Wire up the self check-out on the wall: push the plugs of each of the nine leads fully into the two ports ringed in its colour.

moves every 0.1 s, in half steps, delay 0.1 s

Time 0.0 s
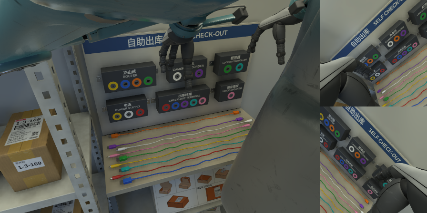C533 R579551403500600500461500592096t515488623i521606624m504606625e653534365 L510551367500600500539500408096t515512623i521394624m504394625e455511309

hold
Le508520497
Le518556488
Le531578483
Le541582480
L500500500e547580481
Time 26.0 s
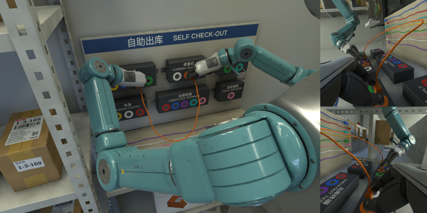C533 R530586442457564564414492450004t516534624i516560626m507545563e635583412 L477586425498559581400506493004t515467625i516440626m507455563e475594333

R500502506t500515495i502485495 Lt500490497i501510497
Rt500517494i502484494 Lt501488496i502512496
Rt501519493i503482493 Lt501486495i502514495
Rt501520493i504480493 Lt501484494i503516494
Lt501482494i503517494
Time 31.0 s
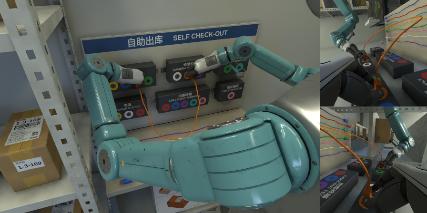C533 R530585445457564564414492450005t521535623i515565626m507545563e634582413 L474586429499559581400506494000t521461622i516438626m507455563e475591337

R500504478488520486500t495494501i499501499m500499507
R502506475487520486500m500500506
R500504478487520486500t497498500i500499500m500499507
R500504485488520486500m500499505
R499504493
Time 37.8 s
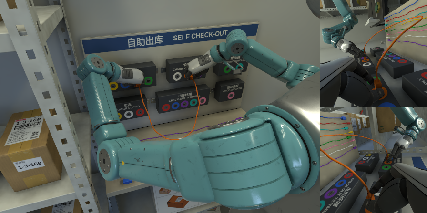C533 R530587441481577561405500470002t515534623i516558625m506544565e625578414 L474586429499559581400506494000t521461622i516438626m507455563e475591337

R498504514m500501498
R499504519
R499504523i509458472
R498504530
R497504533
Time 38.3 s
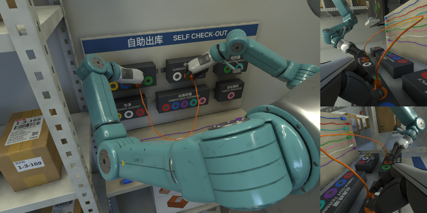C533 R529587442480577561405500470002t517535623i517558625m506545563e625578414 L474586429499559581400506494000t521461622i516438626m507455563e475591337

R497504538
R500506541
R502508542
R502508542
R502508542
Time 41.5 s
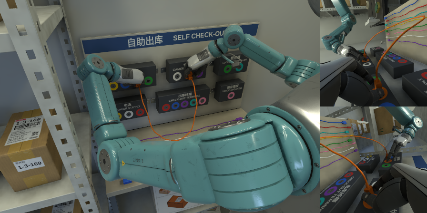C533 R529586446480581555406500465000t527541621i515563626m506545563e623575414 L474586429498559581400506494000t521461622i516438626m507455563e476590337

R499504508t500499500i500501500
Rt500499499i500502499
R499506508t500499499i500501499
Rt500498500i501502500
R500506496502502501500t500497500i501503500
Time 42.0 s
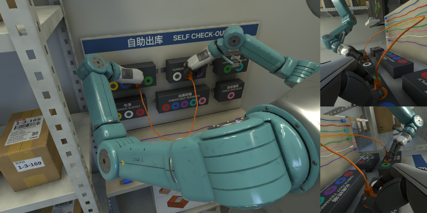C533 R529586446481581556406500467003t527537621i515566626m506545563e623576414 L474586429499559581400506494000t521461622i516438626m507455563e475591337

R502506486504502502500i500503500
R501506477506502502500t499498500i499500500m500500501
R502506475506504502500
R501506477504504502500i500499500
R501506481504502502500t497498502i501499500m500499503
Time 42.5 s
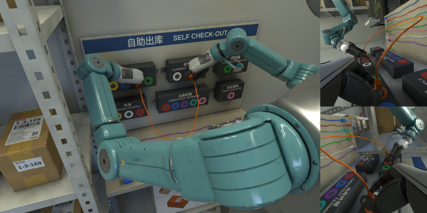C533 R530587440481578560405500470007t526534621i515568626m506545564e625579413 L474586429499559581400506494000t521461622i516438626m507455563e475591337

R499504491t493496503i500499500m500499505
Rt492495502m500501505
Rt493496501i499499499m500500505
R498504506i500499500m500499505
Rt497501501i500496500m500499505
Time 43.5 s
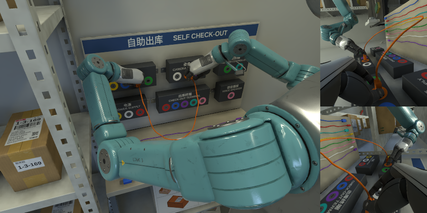C533 R531586438482577561404500471003t515533624i516559626m506544574e625579413 L474586429499559581400506494000t521461622i516438626m507455563e475591337

Rt500504500i501494500
R500504506t500504500i501494499
R498504510t500504500i500498499
R498504514t500505499i501493498
R499504519t501513496i502485495m500500497
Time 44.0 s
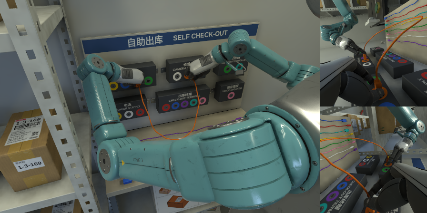C533 R531586438482577561404500471000t516537625i517555626m506544574e625579413 L474586429499559581400506494000t521461622i516438626m507455563e475591337

R501504524t502520492i504478491
R502508527t501522491i504476490m500500497
R499510528m500500497
R497510527m500500497
R495508528m500500497
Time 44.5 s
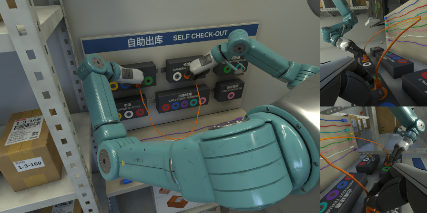C533 R531587440481577561405500470000t517538625i517552626m506544570e625579413 L474586429499559581400506494000t521461622i516438626m507455563e475590337

R495506533
R498506536t500523491m500500497
R502506542
hold
Ri504479490m500500497
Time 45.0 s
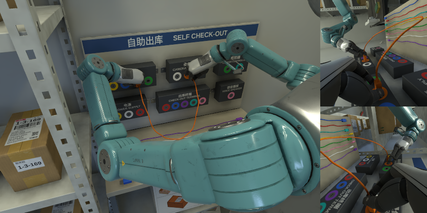C533 R530587440481578560405500469000t519538625i517550625m507544566e625578413 L474586429498559581400506494000t521461622i516438626m507455563e476590337

hold
hold
hold
R501506524t498521492i503480491m500501500 L499506508t499482493i504524491
R498506510t497511495i501492496m500500503 L501504498t500497499i501504499
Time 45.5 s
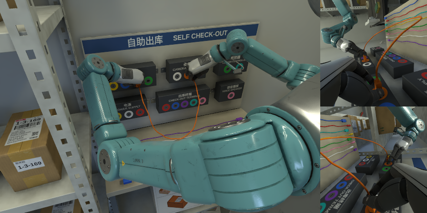C533 R530587440481578560405500469000t519538625i517550625m507544563e625579414 L474586429498559581400506493000t521461622i516438626m507455563e475591337

R499504508t496497499i499507500m500500506 L501504498t500501500i499499500
R499504508t496490500i497516501m500498508 Lt499501500
Rt497489500i498517500m500499508 L502504501t499501499i498499499
Rt496489501i498519501m500500505 Lt500502499i499498499
Ri498513500 Lt500503500i499496500
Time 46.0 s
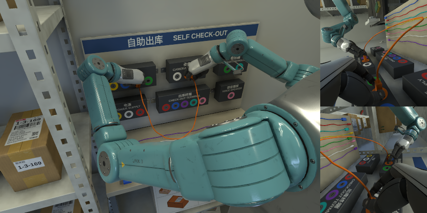C533 R530587441482577561404501471009t516529624i516563625m507543573e625579414 L475586429498559581400506493004t520464623i516435626m507455563e475592336

R501498498t499499500i499502500 L500498496t500503500
R504488484t500502500i500497501 L500490480i500498500m500500501
R508478471 L496482464t497503501i499501499m500501505
R514472452i501497500 L492482451498492499500t496504501m500502507
R521472435 L492488447498484499500i499502500m500501507
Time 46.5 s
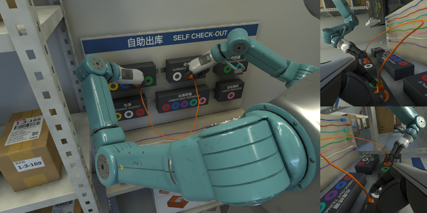C533 R531584437482577561404500471013t515528625i515567626m507543574e625578414 L474583424497559581401506492009t519468623i515432626m507456566e474593331

R524482421501498498500 L495494450498474499500t497503501i500501500m500500505
R529494415500496496500 L494496458496466500500m500499504e504528458
R542512420499496493500 L492500462494462500500m500500502
R557524433499496493500 L491502464494462500500i500501500m500500502
R571536456500498494500 L491506464493464501500
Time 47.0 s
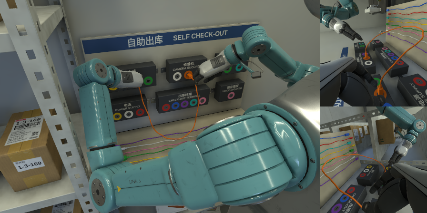C533 R539583416482577561405503469012t515528625i516566625m507543574e630581413 L471582411476562575407506465012t515472624i515433626m507457573e474600319

R580542480500502494500 L491508466493464501500
R575542497500512494500 L491514470494462500500
R565538506500524494500 L490518472494462498500m500500501
R559536510501532492500 L489522474494462498500e518522484
R557534513503534493500 L489524476494462500500
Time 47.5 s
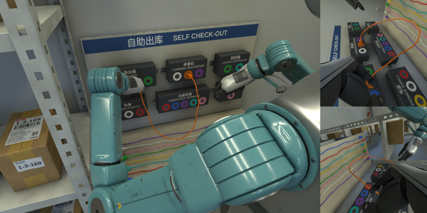C533 R559593413493577563403508479012t515528625i516566625m507543574e644586410 L468586402453566559424503435012t515472624i515434626m507457574e476605312

R558534518502534494500 L491528479496462500500
R558536518502534494500 L491530481496462500500
R557536520504534495500 L491532481496462498500
R554536521504534495500 L490534483496462498500
R553538524503536497500 L491534485497462501500
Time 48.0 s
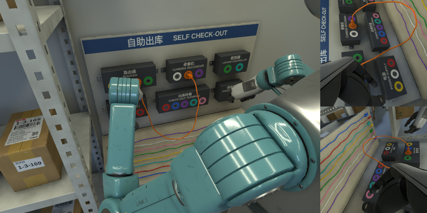C533 R575602418516575564401513510012t515528625i516566625m507543574e653590407 L465594396437568537451501413012t515472624i515434626m507457574e482610309

R551540528505536498500 L492536488497462501500e535524504
R547542533505536498500 L491538490497460501500
R544542536505536498500e523508486 L490540492498460499500
R539542540504536500500e518508488 L489540491497462501500
R535546541506536500500e512512488 L489542491499462502500
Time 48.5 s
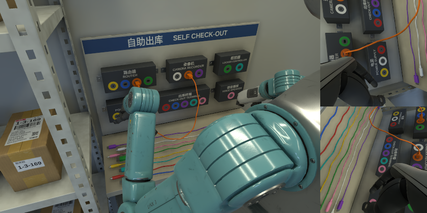C533 R588612426538572558410513542012t515528625i516566625m507543574e660593402 L462603392428569511485499401012t515472624i515434626m507457574e491616311

R529548545506536500500 L489544495499460502500
R523546549508536501500 L489542500498460504500
R517546553508538501500 L488544502498460504500
R511546552509538499500 L484548506498464504500
R505546554509538499500 L478562517498472504500
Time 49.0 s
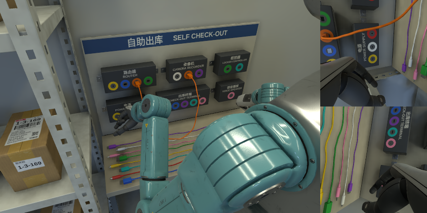C533 R596625438556569546430509571012t515528625i516566625m507543574e656598400 L459615390428567484521498402012t515472624i515434626m507457574e499619315

R501544555509536499500 L470574529500482504500
R497542553511536500500 L467580547
R494536550511536500500 L467576562503498503500
R491532546509536499500 L471562568e491482542
R488528543507534499500 L475546565501502503500e477472545
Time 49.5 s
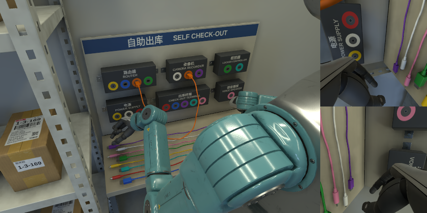C533 R596635451569566530458503591012t515528625i516566625m507543574e642602399 L451634401428565475533499405012t515472624i515434626m507457574e501617322

R489526537504522500500 L479530556e478472543
R490520533502508501500 L483520545
R496514520 L494510526
L496502509
L498500499
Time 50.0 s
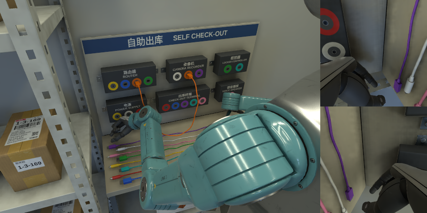C533 R594641459573565521471501596012t515528625i516566625m507543574e634601400 L447640412427564475532500405012t515472624i515434626m507457574e498613330

hold
L500500500
hold
R501498498
R502496496
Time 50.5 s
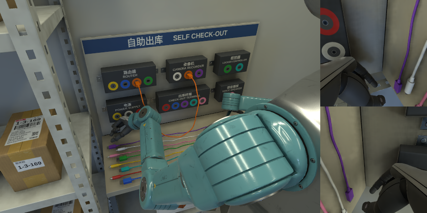C533 R594641459573565522471500596012t515528625i516566625m507543574e634601400 L447640412427564476532500405012t515472624i515434626m507457574e498613330

R502498496
hold
R501500498
hold
hold
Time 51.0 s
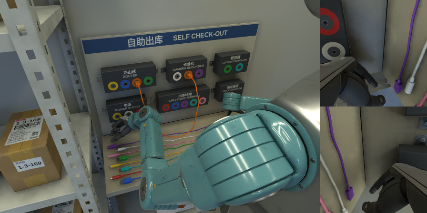C533 R594640458573565522471500596012t515528625i516566625m507543574e635601400 L447640412427564476532500405012t515472624i515434626m507457574e498613330

hold
R500522500 L500522500500502500500
R500544500501500498500 L500544500
R500552500 L500554500500504500500
R500546500 L500548500
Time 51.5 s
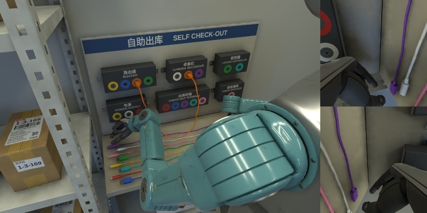C533 R594646458573564522471501596012t515528625i516566625m507543574e633603398 L447646412427564476531500405012t515472624i515434626m507457574e499613329

R498536499 L501536498
R500526500 L502524501e494498500
R500512500 L502512501
L498504499
Rt501500500
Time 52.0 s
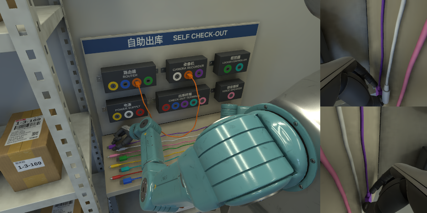C533 R594653458573564522471500596012t514528625i515566625m507543574e632605396 L447653412427564477530500404012t515472624i515434626m507457574e499613329

hold
Rt501503500i500498500 Lt500498501i500504500
Rt501505500i500496500 Lt501496500i501506500
Lt501495500i501506500
Rt501506500i501495500 Lt501494500i501508500
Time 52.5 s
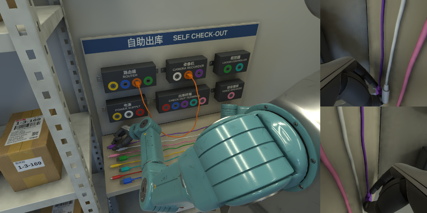C533 R594653458573564522471500596008t514531625i515565626m507543574e632605396 L447653412427564478529500404008t515469624i515437626m507457574e498613329

Rt501505500i501494500 Li501508499
Rt501505500i501493500 Lt500495500i501509499
Rt501506500i501492500 Lt501494498i502509497m499500499
Rt501506498i501492497 Lt502488496i503515495m500500497
R503504499t502513495i503486494m500500497 Lt502482493i504520492
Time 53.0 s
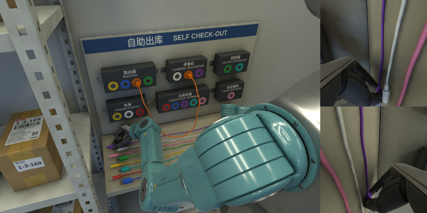C533 R594652458573564523471500596003t515535625i515562627m507543574e631605396 L447652412427564478529500404003t515467625i516440626m506457573e498613329

Rt502518493i503481492 Lm500500497
Rm500500497 Li503521492m500500497
Rm500500497 Lm500500497
Rm500500497 Lm500500497
Rm500500497
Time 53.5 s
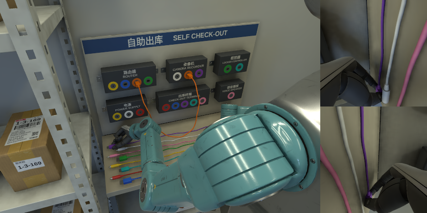C533 R594653458573564523471500596001t515536624i515561626m507544569e632605396 L447653412427564478529500404002t515466624i515441626m507457568e498613329

Lm500500497
Rm500500497
Lm500500497
hold
Rm500500497
R501502498t502519493i503480493 L502502496t503481493i504522491m500499498
R499490487500494500500t503520492i504479492m500501498 L512490488498504499500t503479493i505524491
R498476473500488500500e531498504 L522474474498512499500i505524490
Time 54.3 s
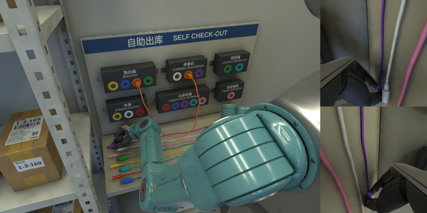C533 R594652458573564523470500596001t515536624i515561626m507544563e633605396 L447652412427564478529500404003t515466624i515441626m507456564e498614327

R503470458498478499500t502517493i503482493 L530464450498524499500t502485495i503518494m500499499
R506474444496468498500t501511497i501487496m500501499 L537466427499532497500t502487496i503515495
R509476432497462497500t502510497i501488496 L552464418495538496500t502484495i503517494
R507468431495462496500t502513496i502487496 L566458421493540497500t502482494i503519493
R501454442495462496500t502515495i502485495 L579454436492540499500t502480493i504522491e466486412
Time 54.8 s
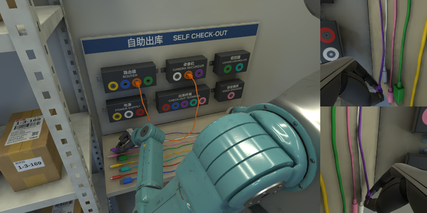C533 R595645445566564540446502584003t515535624i515561626m507545562e650605395 L458643397425566496503497400004t515466625i516441626m507455562e492617301

R491440455496462494500t502517494i503483494 L588452450492540499500t502478492i504523490
R479432467496462494500t502519493i503481493m500500501e526472522 L596452473492540499500
R469430476497462497500t503521492i504479492e513470525 L600452494494538498500t504478492i498523490
R461434479499462497500e506472522 L602454510494538498500t508478492
R459438478499462497500t502518493i503482493e500474520 L603454519496538498500t510479492
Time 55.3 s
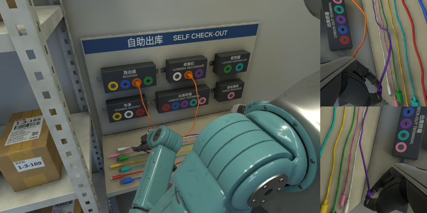C533 R589629435550563559421506560002t515536624i516561626m507545563e656598400 L482631389428567519468492406002t511465624i520442626m507455562e487615294

R456440475499462497500t501511496i500488496m500500499 L600458525498540499500
R456440475500462500500t501509497i500490497 L599462527498540499500t509481494i501520492
R454442474499460502500 L599466529500540500500t506479493i501522491
R454444474499460502500 L601472527503538499500t504481493i501520492
R454446476499462502500m500500501 L604480526503538497500t502483494i501518493
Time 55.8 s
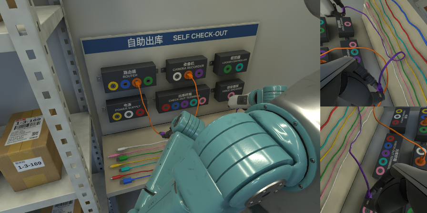C533 R577613429526563573404507528003t515535624i515561626m507545562e656592405 L509621397439567542436490423003t518466625i516442626m507455562e489616306

R454446476500462504500 L600488529503540497500t501489497i502511497
R453446478500460504500 L588498544505540498500t500489497
R451448482498460506500 L570508560506540496500t500487496i502513496
R450448490498460506500 L538514581507540494500t500485495i503516494
R451452497498462506500t502511497i502489497 L506516594505538493500t498482494i503520492
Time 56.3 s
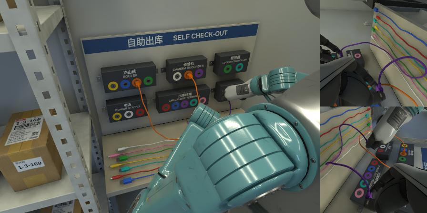C533 R563599423497564577400504493003t515535624i515561626m507545563e654584410 L533620409460566564413495451004t518466625i516441627m507455562e491614318

R454458511498468506500t501513496i502487496e500462520 L485512591505532493500t499480493i504522491
R458466522498474506500t502515495i503484495 L479510580505524493500t499478492i504524490
R468476530498484504500t501510497i501490497 L479506565t501477492
R475486533t502512496i502488496 L482502549503504499500i502525490
R486494522t501510497i501490497 L490498528t503481493i499521491
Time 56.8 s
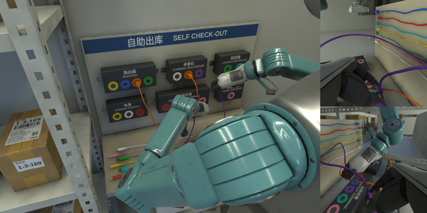C533 R551590428477564573404500470003t515535624i516561626m507545563e652577413 L531622430477565573405500470003t513466624i520442627m507455562e486606330

Lt504487496i499515494
Lt504488497i503513496
Li502513496
hold
hold
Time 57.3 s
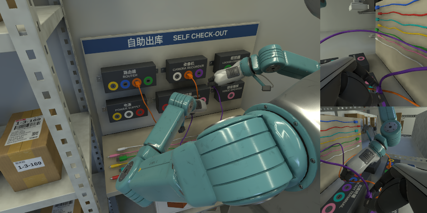C533 R550589430477564573405500470003t515535624i515561626m507545563e651577414 L530622433477564573405500470004t513467625i516442627m507455562e486605331

hold
hold
hold
hold
R489492515 L496500509498502499500
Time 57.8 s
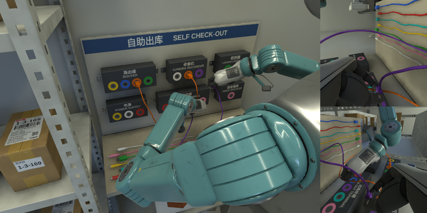C533 R550589430477564573404500470003t515535624i515561626m507545563e652577414 L530622433477564573405500470004t514468625i516442626m507455562e486605331

R479486530497498501500 L495500517497504497500
R472482540497496501500 L493500521497506497500
R472482545497496501500 L494500519497506497500
R477488545498496499500 L495498517
R484494539497496501500 L496500516
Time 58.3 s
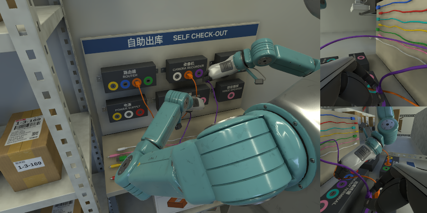C533 R545586439475566571405499468003t515535624i515561626m507545563e646573416 L529622437481566573404501474005t514468625i516442626m507455562e485602335

R490498528 L497500512
R496500520 L500500506
R496500514 L500500506
R496500509 L498500506
R498500506 L498500506
